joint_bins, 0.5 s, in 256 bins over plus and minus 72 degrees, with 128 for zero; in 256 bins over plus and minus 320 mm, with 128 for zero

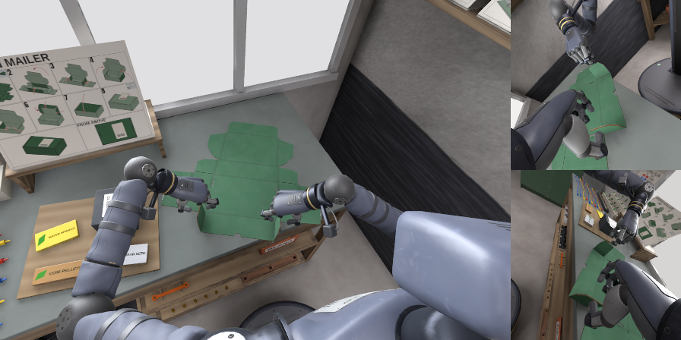R joints 30 24 -46 126 47 -81 -1, 388 9 90, 2 7 -100, 37 93 7, 24, tips 16 19 107, 16 74 107, 6 44 74, -10 40 66, -21 39 60. L joints 41 48 -36 93 98 -88 -68, 481 229 90, -1 -7 -100, 13 99 -7, 26, tips 16 -18 107, 17 -74 107, 6 -44 74, -10 -40 66, -21 -39 59. Torso joints 641. Base. Camera 93 216 810, 55 -21 -81, -27 -96 7

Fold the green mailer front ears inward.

126 129 127 127 128 130 126 59 128 129 128 128 127 128 128 128 128 128 128 128 128 128 128 127 128 127 127 127 129 126 58 128 127 128 128 129 128 128 128 127 128 128 128 128 128 128 128 128 128 128
